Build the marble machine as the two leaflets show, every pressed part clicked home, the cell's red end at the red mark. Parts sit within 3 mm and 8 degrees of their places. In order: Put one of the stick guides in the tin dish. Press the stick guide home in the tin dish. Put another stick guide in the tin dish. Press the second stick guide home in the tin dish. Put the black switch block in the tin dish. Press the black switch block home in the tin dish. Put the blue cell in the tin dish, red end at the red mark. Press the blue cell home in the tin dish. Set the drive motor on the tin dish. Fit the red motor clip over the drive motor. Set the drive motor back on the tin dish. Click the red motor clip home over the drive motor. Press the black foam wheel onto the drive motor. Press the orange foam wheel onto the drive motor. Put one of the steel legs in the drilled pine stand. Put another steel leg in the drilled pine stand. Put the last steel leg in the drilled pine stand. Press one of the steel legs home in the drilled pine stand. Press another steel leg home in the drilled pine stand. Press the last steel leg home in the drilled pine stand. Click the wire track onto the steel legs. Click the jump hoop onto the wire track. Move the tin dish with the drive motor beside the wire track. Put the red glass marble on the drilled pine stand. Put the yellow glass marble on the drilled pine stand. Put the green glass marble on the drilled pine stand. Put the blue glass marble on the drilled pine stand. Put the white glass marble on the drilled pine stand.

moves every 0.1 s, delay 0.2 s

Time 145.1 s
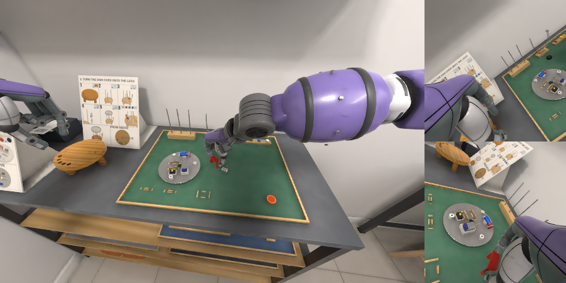C539 R500579333501600501426501567017t515526624i516569625m507545563r489543556e584512293 L418540312500600500485500401016t515475624i515431626m507456574r490460566e375524232 E500539

R462507506500462501500
R462512506500461500500
R471513504500469500500
R481511502500480501500
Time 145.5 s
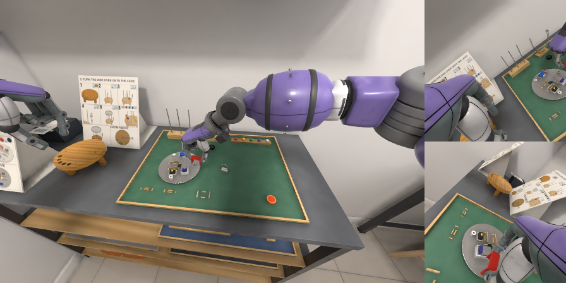C539 R481582336501600500401501511017t515526624i516569625m507545563r489543556e569524300 L418540312500600500485500401016t515475624i515431626m507456574r490460566e375524232 E500539

R490506501501490501500
hold
hold
R501501500500500500500
